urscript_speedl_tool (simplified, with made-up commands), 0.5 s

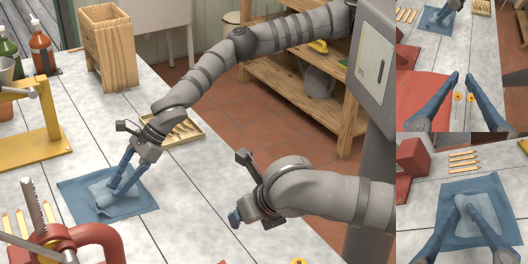R -241 803 956, -59 73 -33, -48 0 88, 25. L 69 680 707, -27 79 55, 90 0 43, 18. Camera 1701, -2 55 83, 100 3 0

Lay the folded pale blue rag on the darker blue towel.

right: speedl(in_tool([-0.004, 0.000, 0.005, 0.00, 0.00, 0.00]), a=5)
right: rq_move(255)
left: speedl(in_tool([0.000, 0.000, 0.000, 0.00, 0.00, 0.00]), a=5)
left: rq_move(218)
